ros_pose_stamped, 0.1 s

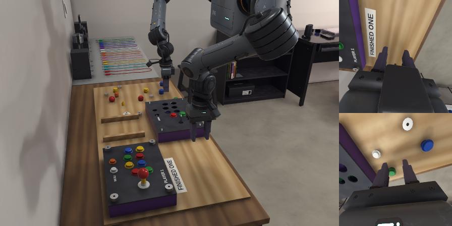R 249 -295 86, 0 0 -100, -17 -98 0, 36. L 268 298 142, 0 0 -100, -100 0 0, 40. Base. Camera 597 1168 720, -22 -86 -46, -97 25 0
right_pose: {position: {x: 0.2495, y: -0.2948, z: 0.0858}, orientation: {x: 0.996, y: -0.087, z: 0.000, w: 0.000}}
right_gripper: {position: 0.0365}
left_pose: {position: {x: 0.2675, y: 0.2979, z: 0.1424}, orientation: {x: -0.708, y: 0.706, z: 0.000, w: 0.001}}
left_gripper: {position: 0.0400}
base: {forward: 0.0000, left: 0.0000, turn_left: 0.000}

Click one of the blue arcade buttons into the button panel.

right_pose: {position: {x: 0.2529, y: -0.3586, z: 0.0788}, orientation: {x: 0.996, y: -0.086, z: 0.001, w: 0.000}}
left_pose: {position: {x: 0.2673, y: 0.2981, z: 0.1427}, orientation: {x: -0.708, y: 0.706, z: 0.001, w: 0.001}}
base: {forward: -0.0001, left: 0.0001, turn_left: 0.000}
